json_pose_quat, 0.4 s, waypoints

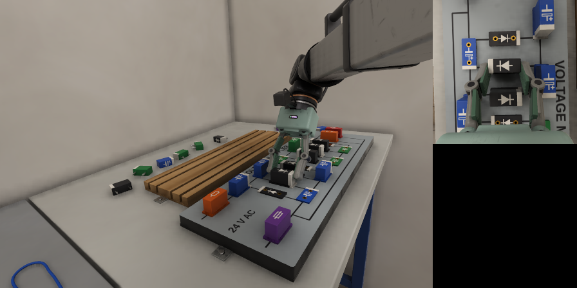R 475 -448 44, 0 57 -82, 100 0 0, 45. Base. Camera 279 -12 256, 63 -72 -30, -77 -63 -9
{"arm": {"position": [0.475, -0.448, 0.044], "rotation": [0.214, -0.673, -0.676, -0.212], "gripper": 0.045}, "base": [0.000, 0.000, 0.000]}

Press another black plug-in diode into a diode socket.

{"arm": {"rotation": [0.213, -0.675, -0.673, -0.213], "gripper": 0.060}}
